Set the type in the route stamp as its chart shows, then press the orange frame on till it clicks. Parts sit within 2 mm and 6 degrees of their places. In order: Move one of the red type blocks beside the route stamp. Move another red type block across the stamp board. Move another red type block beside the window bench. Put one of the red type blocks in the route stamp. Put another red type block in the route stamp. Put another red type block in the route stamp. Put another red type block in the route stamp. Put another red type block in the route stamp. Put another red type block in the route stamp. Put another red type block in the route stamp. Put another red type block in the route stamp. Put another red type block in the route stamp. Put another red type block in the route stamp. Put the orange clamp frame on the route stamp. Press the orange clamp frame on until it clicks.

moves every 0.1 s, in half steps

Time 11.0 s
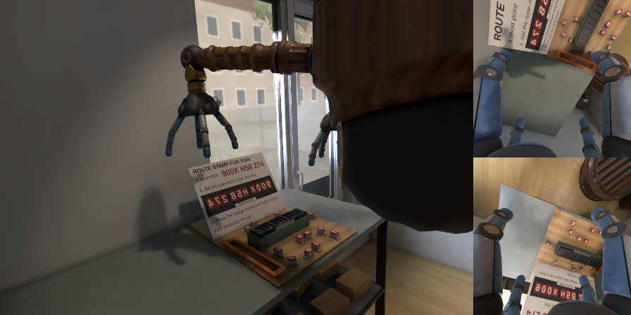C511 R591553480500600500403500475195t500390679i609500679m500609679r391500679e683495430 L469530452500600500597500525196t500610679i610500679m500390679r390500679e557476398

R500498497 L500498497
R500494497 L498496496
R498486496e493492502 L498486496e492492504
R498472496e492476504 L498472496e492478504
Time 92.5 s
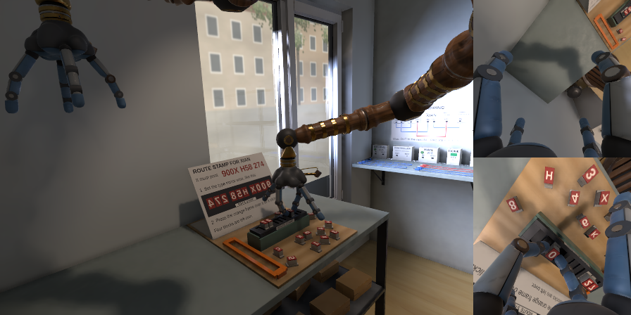C511 R544601480500600500421500438023t500479679i639500663m500522679r357500661e645507464 L402490400500600500577500563196t500610679i610500679m500390679r390500679e504437387

R500480497t500497500i505500496m500503500r497500497
R499466502500504500500t500497500i505500496r497500498
R496470512498522499500t500495500i504500496m500505500
R492484527497540498500e476500505
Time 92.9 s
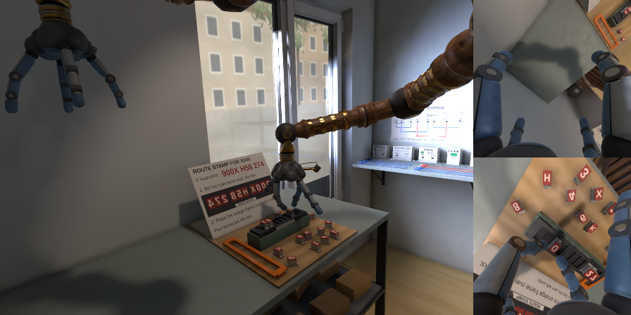C511 R544596482500600499415500447032t500474679i643500660m500526679r354500658e645505464 L402490400500600500577500563196t500610679i610500679m500390679r390500679e504437387

R487500543494560495500i503500497e465512503
R483510555492576497500e457524500
R482518559491584498500e457528497
R482520562493584500500e458528495
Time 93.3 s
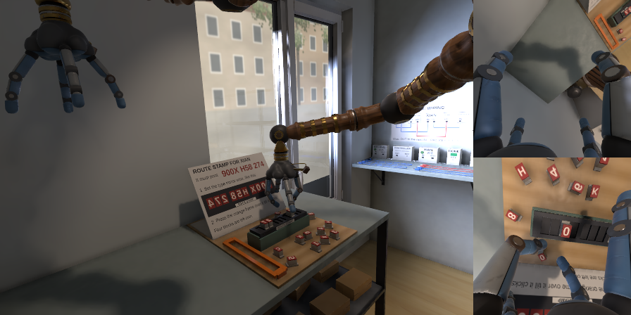C511 R540599495500600492400500502035t500472679i643500660m500528679r354500658e638509465 L402490400500600500577500563196t500610679i610500679m500390679r390500679e504436388

R480526563492578501500e454530495
R478532559493568502500e452530493
R483534542496546502500e460524492
R489532521500522503500e469520494
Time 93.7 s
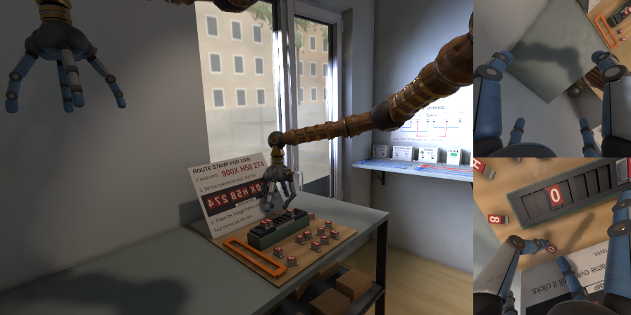C511 R536606506495599486410501545035t500472679i644500660m500528679r354500658e630515463 L402490400500600500577500563196t500610679i610500679m500390679r390500679e504437387

R495518506503508502500
R498504499
hold
hold
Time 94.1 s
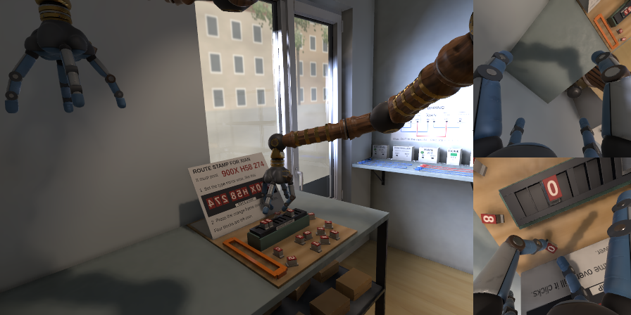C511 R536608506494599488411500546035t500472679i644500660m500528679r354500658e629516463 L402490400500600500577500563196t500610679i610500679m500390679r390500679e504436387

R500512497500500500500
R501526498t500501500i502500498m500498500
R500528497t500502499i501500499m500498499r502500502
R501522498t500502500i503500498m500498500r500500499
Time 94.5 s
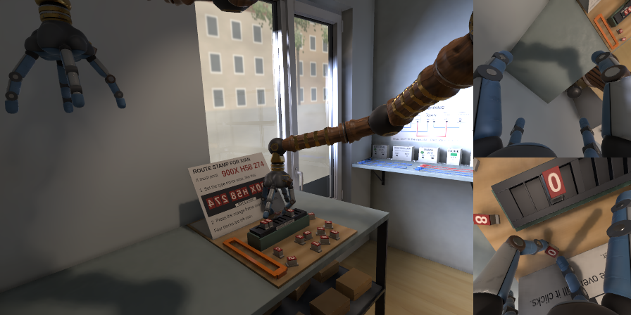C511 R536613507494599487411500546033t500474678i642500661m500526678r355500658e628518462 L402490400500600500577500563196t500610679i610500679m500390679r390500679e504437387

R500512497t500504500m500496500
Rr499500499
Rt500505500m500496500
Rt500505500m500495500
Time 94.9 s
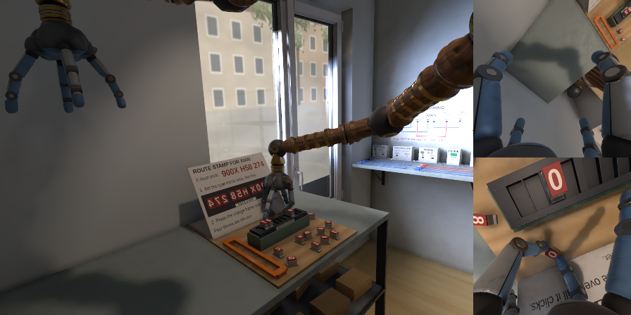C511 R536615507494599487411500546024t500478679i646500658m500523679r357500660e627519461 L402490400500600500577500563196t500610679i610500679m500390679r390500679e504436387

Rt500505500
Rt500501499i499500501m500498499r498500498
Ri497500503m500498498r500500499
R501494496500502500500i495500504r501500500
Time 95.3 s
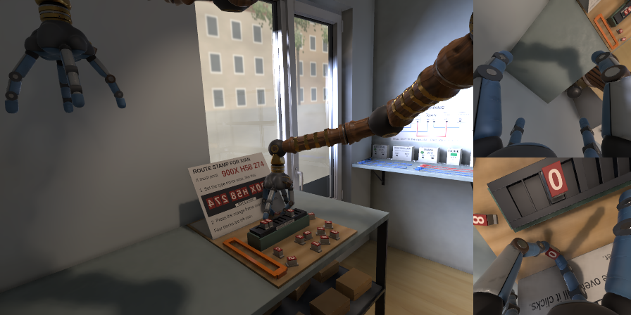C511 R536614507494599488411500546024t500479679i644500659m500522679r359500662e627519461 L402490400500600500577500563196t500610679i610500679m500390679r390500679e504437387

R505476491500506500500i495500504
R509456482500512500500e521484506
R518438463500526500500r496500497
R528430444500540500500
